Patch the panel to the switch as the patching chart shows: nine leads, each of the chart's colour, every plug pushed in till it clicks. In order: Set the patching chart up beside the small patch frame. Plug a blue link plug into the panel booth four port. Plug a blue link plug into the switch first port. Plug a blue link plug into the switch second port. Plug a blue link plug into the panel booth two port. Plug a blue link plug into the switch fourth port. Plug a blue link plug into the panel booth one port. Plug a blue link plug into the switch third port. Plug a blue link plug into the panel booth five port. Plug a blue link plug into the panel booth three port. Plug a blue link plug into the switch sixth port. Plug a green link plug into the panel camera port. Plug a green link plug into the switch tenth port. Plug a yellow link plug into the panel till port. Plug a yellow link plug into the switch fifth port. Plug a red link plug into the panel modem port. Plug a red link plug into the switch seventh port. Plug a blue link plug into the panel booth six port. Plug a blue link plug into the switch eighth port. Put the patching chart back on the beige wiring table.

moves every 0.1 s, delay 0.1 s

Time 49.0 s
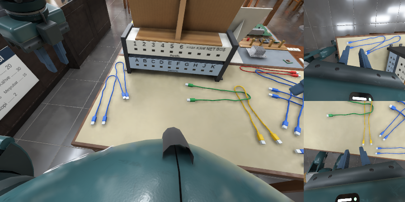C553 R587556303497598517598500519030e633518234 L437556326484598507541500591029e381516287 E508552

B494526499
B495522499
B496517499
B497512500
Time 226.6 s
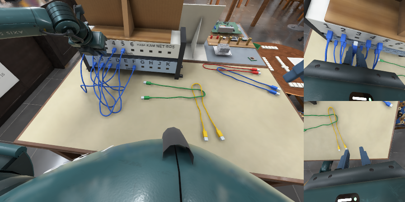C553 R586553310499598519600501504031e632523245 L449577377509580560599499487013e387523298 E508552

hold
hold
hold
L501500503498500500500
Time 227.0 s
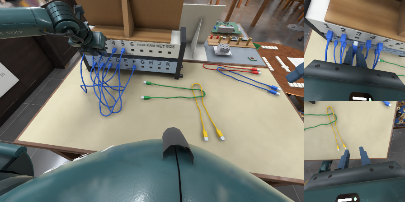C553 R586553309500598518600500504031e632523244 L449577377509580560599499487013e387523298 E508552

L501500505496500501500
L501501506495500501500
L502500506496500501500
L502500508497500500500
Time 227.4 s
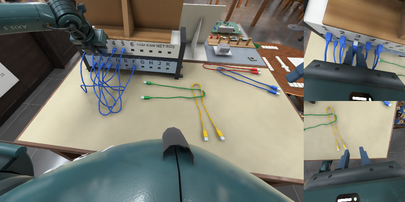C553 R586553309500598518600500504031e632523244 L449578379508583555599499487013e389522300 E508552

L502500509
L501501509
L501500509
hold
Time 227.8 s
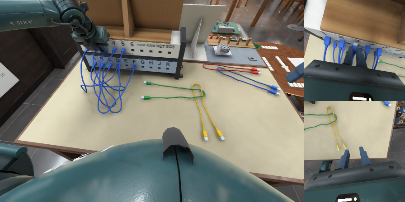C553 R586553309500598518600500504031e632523245 L450578383508584553599499487013e392522302 E508552

hold
hold
L501500507
L501500509
L501500511
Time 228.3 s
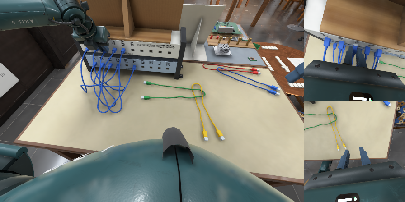C553 R586553309500598518600500504031e632523245 L450578383508585552599499487013e393521303 E508552

L501500513
L501500510
L501500510
hold
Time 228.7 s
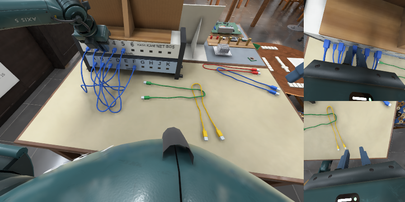C552 R586553310500598518600500504031e632523245 L450578385508585551599499487013e394521305 E508552

L501500509503500500500
L501500506
L500500502
L500500500
hold
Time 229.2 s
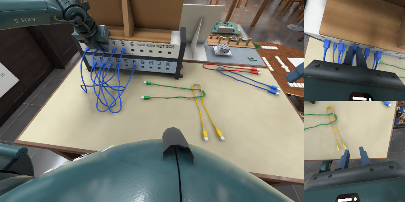C553 R586553309500598518600500504031e632523245 L450578384507585552599499487013e393521304 E508552

hold
L501499502
hold
hold
L500500502501500500510
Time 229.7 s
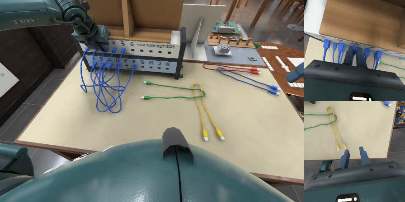C553 R586553309500598518600500504031e632523245 L450578384507585553599499487013e393522303 E508552

L500500501501500500506
L500500500
hold
L500498499500500500504
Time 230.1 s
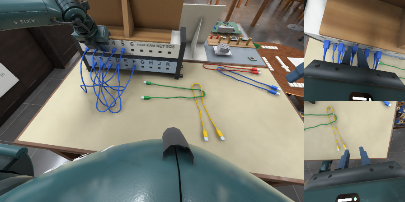C553 R586553309500598518600500504031e632523245 L450577384507584553599499487019e393522303 E508552

L499491494
L498482487
L497477479
L497479476
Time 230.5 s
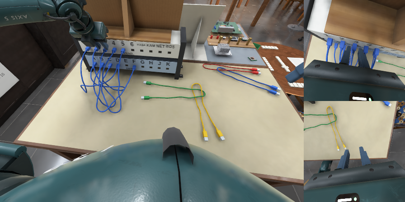C553 R586553309500598518600500504031e632523245 L450572381507584554599499487023e391520301 E508552

L497484481
L498490488
hold
L500499499
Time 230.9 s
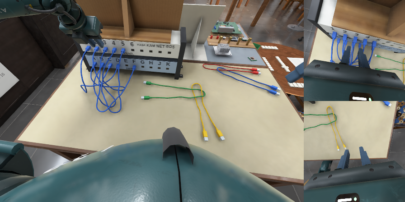C553 R586553309500598518600500504031e632523245 L449566373507584554599500487023e387519296 E508552

hold
hold
B499498500
B498493500
B495486500
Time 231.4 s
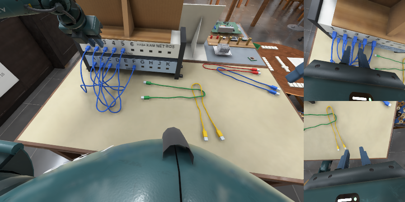C553 R586553309500598518600500504031e632523245 L449567373507584553599500487023e387519296 E508552

B493479501
B491473501
B489468501
R501501500 B488466501
